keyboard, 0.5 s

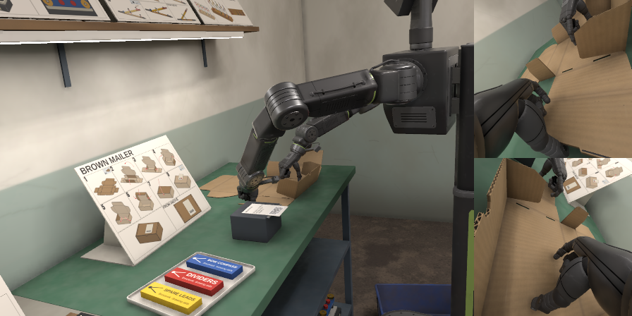R 159 504 1589, 0 100 0, -91 0 -43, 48, tips 13 -2 104, 13 81 104, 5 37 63, -8 34 56, -18 33 50. L 8 507 1372, 1 99 17, 14 17 -98, 32, tips 12 -9 91, 13 -70 92, 5 -37 63, -8 -34 56, -17 -33 50. Base. Camera 517, -2 24 97, 100 9 0

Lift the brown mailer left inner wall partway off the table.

R> x15 L> d24 r82 w41
